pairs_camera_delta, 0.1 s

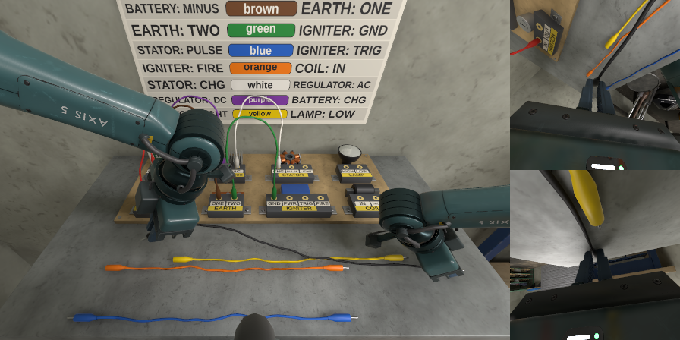R 382 190 476, 70 59 40, 10 -64 76, 10. L -169 102 410, -49 65 58, 36 76 -55, 10. Base. Head 0 40. Camera 468, 0 -76 -64

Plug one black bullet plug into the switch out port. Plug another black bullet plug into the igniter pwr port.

R: position x=-1 y=-4 z=-2 rotation rx=+0.5 ry=-0.3 rz=+0.7 grip=-10 | L: position x=+0 y=-1 z=-1 rotation rx=+0.5 ry=-0.1 rz=-0.7 grip=-10 | base forward=+0 left=+0 turn_left=+0.0
